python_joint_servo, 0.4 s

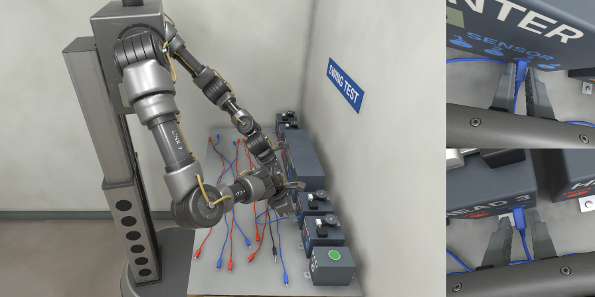R joints 12 38 -42 96 -20 -60 80, 495 -324 830, 49 -11 -86, -21 -98 0, 22. L joints 41 -9 -86 55 -11 -46 94, 532 -153 834, 52 -30 -80, -21 -95 23, 14. Torso joints 916. Base. Camera 146 -963 1590, 14 82 -56, 98 -18 -3
right.servo_j([0.210, 0.665, -0.728, 1.671, -0.352, -1.041, 1.397])
right.gripper.move(0.022)
left.servo_j([0.715, -0.150, -1.501, 0.961, -0.197, -0.797, 1.635])
left.gripper.move(0.014)
torso.move(0.916)
base.move(0.000, 0.000, 0.000)

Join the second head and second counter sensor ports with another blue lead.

right.servo_j([0.203, 0.668, -0.719, 1.690, -0.365, -1.052, 1.406])
left.servo_j([0.715, -0.138, -1.501, 0.995, -0.208, -0.821, 1.646])
left.gripper.move(0.022)
